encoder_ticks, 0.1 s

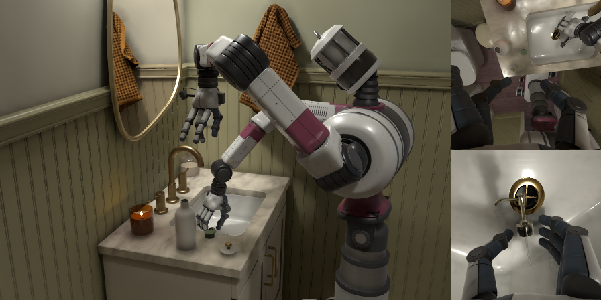R joints 102 0 28 67 130 32 160, 625 -73 36, 14 9 -99, 42 90 14, 43, tips 0 -31 145, 23 30 147, 0 30 147, -23 30 147. L joints 151 27 51 96 -42 -83 138, 489 156 480, 0 0 -100, 0 -100 0, 49, tips 0 35 145, 23 -102 129, 0 -33 147, -23 -102 129. Torso joints 219. Camera -231 1289 851, 48 -82 -30, -86 -50 0
3203,2048,2372,2816,3531,2408,3871,43,0,-31,145,23,30,147,0,30,147,-23,30,147,3766,2356,2627,3135,1568,1104,3613,49,0,35,145,23,-102,129,0,-33,147,-23,-102,129,219

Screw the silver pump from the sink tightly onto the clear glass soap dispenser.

3184,2045,2372,2796,3530,2408,3865,44,0,-32,145,23,30,147,0,30,147,-23,30,147,3765,2355,2627,3134,1568,1104,3613,49,0,35,145,23,-103,129,0,-33,146,-23,-103,129,219
